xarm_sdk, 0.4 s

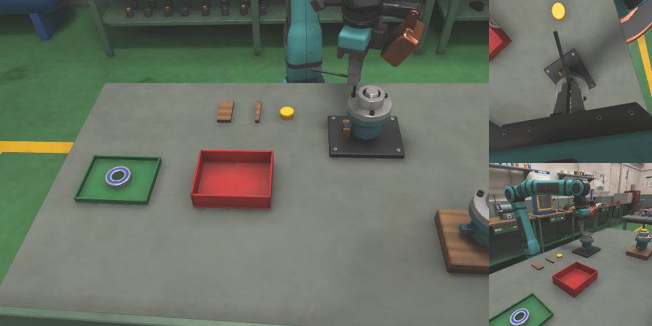R 458 114 145, 0 2 -100, -96 28 0, 4. Camera 1178 55 662, -67 -16 -73, -16 98 -7
arm.set_servo_cartesian([458.5, 114.1, 145.4, 179.9, 1.0, -106.1])
arm.set_gripper_position(33)

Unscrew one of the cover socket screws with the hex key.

arm.set_servo_cartesian([455.7, 116.4, 144.4, 179.8, 0.8, -163.3])
arm.set_gripper_position(3)
